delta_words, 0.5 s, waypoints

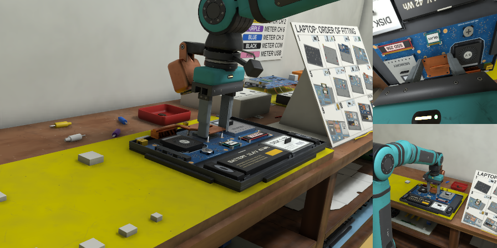R 77 233 838, 1 100 0, -62 0 -78, 59. Camera 1086, 3 27 96, 100 -10 0

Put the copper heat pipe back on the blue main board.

R down 11 tipaway 0 close 13
